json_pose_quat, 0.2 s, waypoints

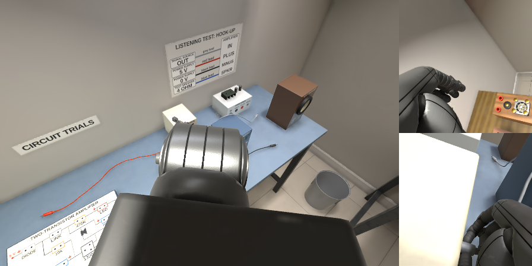R 169 -721 835, 22 -30 -93, -86 -52 -4, 3, tips 10 28 90, 15 50 93, 5 38 52, -9 36 47, -18 35 42. L 400 402 1504, 0 0 -100, -100 0 0, 81, tips 13 10 103, 18 -89 104, 3 -90 105, -11 -90 102, -24 -88 86. Base. Head -83 48. Camera 60 -79 1596, 8 -66 -75, -99 -12 0
{"right": {"position": [0.169, -0.721, 0.835], "rotation": [0.079, 0.853, -0.486, 0.175], "gripper": 0.003, "thumb": [0.010, 0.028, 0.090], "index": [0.015, 0.050, 0.093], "middle": [0.005, 0.038, 0.052], "ring": [-0.009, 0.036, 0.047], "little": [-0.018, 0.035, 0.042]}, "left": {"position": [0.400, 0.402, 1.504], "rotation": [0.000, 0.707, -0.707, -0.001], "gripper": 0.081, "thumb": [0.013, 0.010, 0.103], "index": [0.018, -0.089, 0.104], "middle": [0.003, -0.090, 0.105], "ring": [-0.011, -0.090, 0.102], "little": [-0.024, -0.088, 0.086]}, "base": [0.000, 0.000, 0.000], "head": [-1.449, 0.846]}

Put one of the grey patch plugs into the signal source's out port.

{"right": {"position": [0.168, -0.718, 0.835], "rotation": [0.077, 0.859, -0.474, 0.175], "gripper": 0.007, "thumb": [0.010, 0.024, 0.090], "index": [0.014, 0.053, 0.092], "middle": [0.005, 0.037, 0.053], "little": [-0.018, 0.035, 0.043]}, "left": {"position": [0.401, 0.403, 1.504]}, "base": [0.000, 0.000, -0.001]}
